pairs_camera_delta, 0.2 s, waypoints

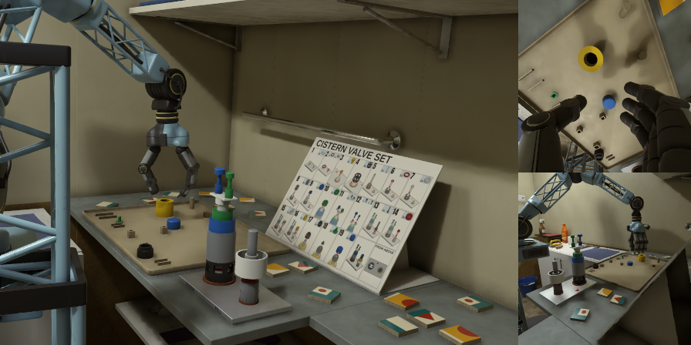R -243 39 1497, 1 98 18, 100 0 -4, 62, tips 0 -44 176, 30 42 178, 0 42 178, -30 41 178. Base. Camera 447, 6 -98 -19

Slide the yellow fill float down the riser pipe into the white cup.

position x=-16 y=+1 z=+44 rotation rx=+0.2 ry=+4.0 rz=+0.6 grip=-1 thumb thumb_x=+0 thumb_y=+0 thumb_z=+0 index index_x=+0 index_y=+0 index_z=+0 middle middle_x=+0 middle_y=+1 middle_z=+0 ring ring_x=+0 ring_y=+0 ring_z=+0 | base forward=+0 left=+0 turn_left=+0.0
